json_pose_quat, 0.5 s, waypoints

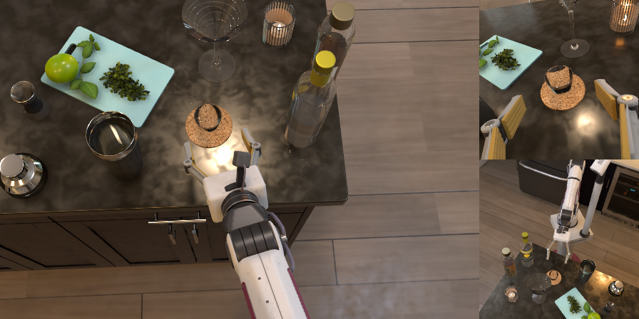R 320 479 1162, 45 72 -53, 85 -53 0, 100. Camera 62 210 2115, 26 21 -94, 68 -74 2
{"arm": {"position": [0.320, 0.479, 1.162], "rotation": [0.234, -0.765, -0.424, -0.424], "gripper": 0.100}}

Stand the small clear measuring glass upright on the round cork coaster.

{"done": true}
